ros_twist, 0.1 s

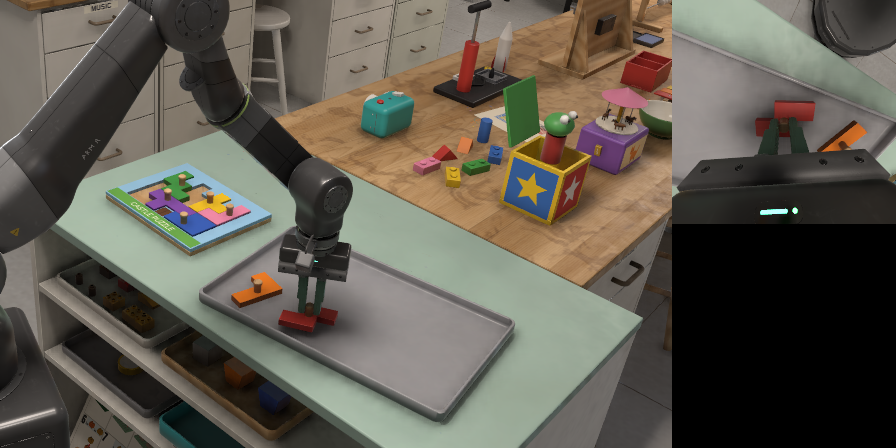R 605 1 52, 1 0 -100, -80 60 -1, 14. Base. Camera -29 -978 919, 48 71 -52, 86 -50 11

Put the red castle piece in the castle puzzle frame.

twist: {linear: {x: 0.002, y: 0.082, z: 0.175}, angular: {x: 0.00, y: -0.01, z: 0.18}}
gripper: {position: 0.000}
cmd_vel: {linear: {x: 0.000, y: 0.000}, angular: {z: 0.00}}
